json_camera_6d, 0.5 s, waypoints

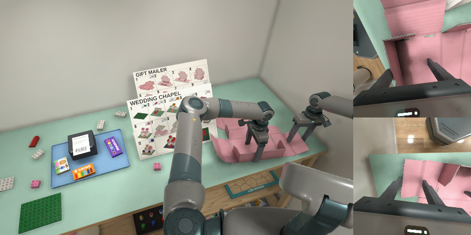R 615 113 1250, -8 73 68, -99 5 -16, 72. L 374 167 1212, 2 74 67, -15 -66 74, 104. Base. Camera 987, -1 -72 -70
{"right": {"position": [0.615, 0.113, 1.250], "rotation": [0.148, 0.686, -0.713, -0.986, 0.046, -0.160], "gripper": 0.072}, "left": {"position": [0.374, 0.167, 1.212], "rotation": [-0.989, 0.112, -0.100, -0.149, -0.658, 0.738], "gripper": 0.104}, "base": [0.000, 0.000, 0.000]}

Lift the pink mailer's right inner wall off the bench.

{"right": {"position": [0.601, 0.108, 1.245], "rotation": [0.145, 0.686, -0.713, -0.989, 0.102, -0.103], "gripper": 0.072}, "left": {"position": [0.372, 0.166, 1.213], "rotation": [-0.989, 0.110, -0.102, -0.150, -0.662, 0.734], "gripper": 0.104}, "base": [0.000, 0.000, -0.001]}
